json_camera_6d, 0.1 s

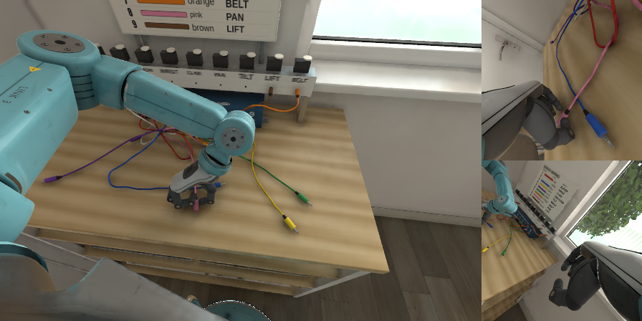R 401 34 216, -15 40 90, -26 -90 35, 10, tips 17 29 106, 18 65 107, 6 44 74. L -108 109 480, 3 80 59, 99 -10 9, 10, tips 18 -30 106, 18 -65 108, 6 -44 74. Base. Camera 447, 0 -61 -79
{"right": {"position": [0.401, 0.034, 0.216], "rotation": [-0.953, 0.182, -0.242, -0.261, -0.899, 0.351], "gripper": 0.010, "thumb": [0.017, 0.029, 0.106], "index": [0.018, 0.065, 0.107], "middle": [0.006, 0.044, 0.074]}, "left": {"position": [-0.108, 0.109, 0.480], "rotation": [-0.130, -0.586, 0.800, 0.991, -0.103, 0.086], "gripper": 0.010, "thumb": [0.018, -0.030, 0.106], "index": [0.018, -0.065, 0.108], "middle": [0.006, -0.044, 0.074]}, "base": [0.000, 0.000, 0.000]}

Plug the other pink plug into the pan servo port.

{"right": {"position": [0.401, 0.034, 0.216], "rotation": [-0.953, 0.182, -0.242, -0.261, -0.899, 0.351], "gripper": 0.011, "thumb": [0.017, 0.029, 0.106], "index": [0.018, 0.065, 0.107], "middle": [0.006, 0.044, 0.073]}, "left": {"position": [-0.108, 0.109, 0.481], "rotation": [-0.130, -0.587, 0.799, 0.991, -0.104, 0.085], "gripper": 0.008, "thumb": [0.018, -0.032, 0.106], "index": [0.018, -0.063, 0.108], "middle": [0.006, -0.044, 0.074]}, "base": [0.000, 0.000, 0.000]}
